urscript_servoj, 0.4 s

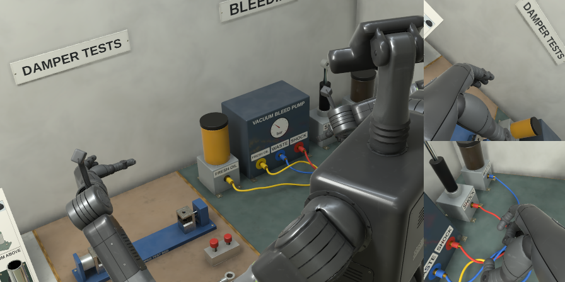R joints -7 82 -20 123 22 -86 173, 360 -512 168, 64 -11 -76, -33 -93 -14, 33, tips 15 14 109, 16 80 110, 6 44 74, -10 40 66, -21 39 59. L joints 38 25 -9 94 68 -61 65, 588 140 387, 14 -97 -17, -96 -18 21, 96, tips 15 12 123, 21 -106 124, 4 -106 125, -13 -107 122, -28 -104 102. Torso joints 396. Base. Camera -305 806 1124, 55 -63 -54, -79 -61 -8
servoj([-0.1260, 1.4297, -0.3538, 2.1506, 0.3861, -1.5031, 3.0136]) # right
rq_move(166) # right
set_thumb([0.015, 0.014, 0.109]) # right
set_index([0.016, 0.080, 0.110]) # right
set_middle([0.006, 0.044, 0.074]) # right
set_ring([-0.010, 0.040, 0.066]) # right
set_little([-0.021, 0.039, 0.059]) # right
servoj([0.6703, 0.4346, -0.1542, 1.6470, 1.1817, -1.0645, 1.1425]) # left
rq_move(0) # left
set_thumb([0.015, 0.012, 0.123]) # left
set_index([0.021, -0.106, 0.124]) # left
set_middle([0.004, -0.106, 0.125]) # left
set_ring([-0.013, -0.107, 0.122]) # left
set_little([-0.028, -0.104, 0.102]) # left
set_torso([0.396])
set_base([0.000, 0.000, 0.0000])

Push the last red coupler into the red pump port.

halt
